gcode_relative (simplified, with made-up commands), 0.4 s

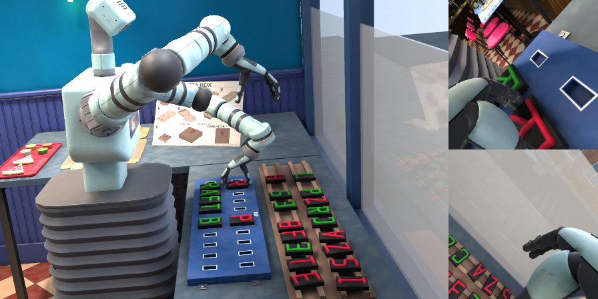R 441 -177 426, 0 0 -100, 100 0 0, 81, tips 13 -10 103, 18 89 104, 3 90 105. L 379 243 29, 0 0 -100, 100 2 0, 71, tips 13 3 105, 19 -81 106, 4 -81 105. Base. Camera 349 -1604 743, 0 95 -30, 100 -2 -8

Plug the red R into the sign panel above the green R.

T1 G91 G1 X-0.4 Y0.4 Z0.2
T2 G91 G1 X-0.7 Y2.3 Z19.6 A0.0 B-0.3 C1.7 S78.4
T2 M100 (thumb) 0.1 4.7 -1.4
T2 M100 (index) 0.2 -6.5 -0.7
T2 M100 (middle) 0.1 -7.0 0.1
